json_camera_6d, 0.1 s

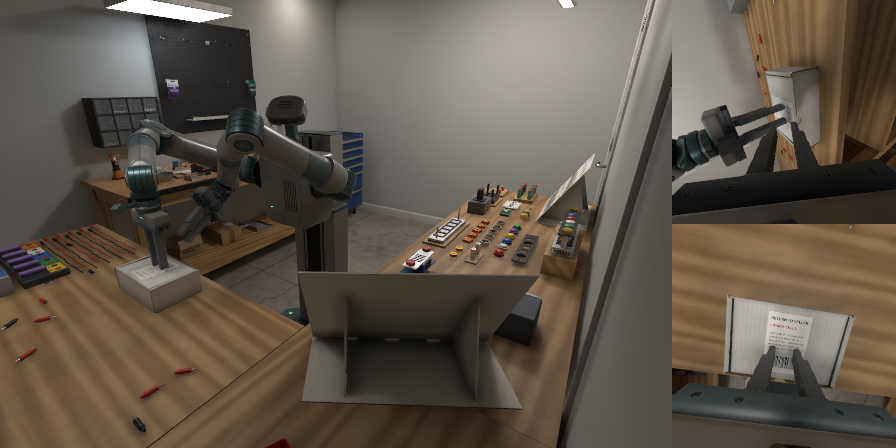R -530 117 1050, 1 93 36, -80 -21 56, 32. L -486 37 1126, -33 73 -60, 30 69 66, 26. Base. Camera 569, -1 -93 -36
{"right": {"position": [-0.530, 0.117, 1.050], "rotation": [-0.596, 0.292, -0.748, -0.803, -0.205, 0.560], "gripper": 0.032}, "left": {"position": [-0.486, 0.037, 1.126], "rotation": [-0.895, -0.039, 0.444, 0.299, 0.685, 0.664], "gripper": 0.026}, "base": [0.000, 0.000, 0.000]}

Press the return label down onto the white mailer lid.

{"right": {"position": [-0.516, 0.100, 1.063], "rotation": [-0.596, 0.293, -0.747, -0.803, -0.203, 0.561], "gripper": 0.032}, "left": {"position": [-0.486, 0.037, 1.126], "rotation": [-0.895, -0.040, 0.444, 0.299, 0.686, 0.664], "gripper": 0.026}, "base": [0.000, 0.000, 0.000]}
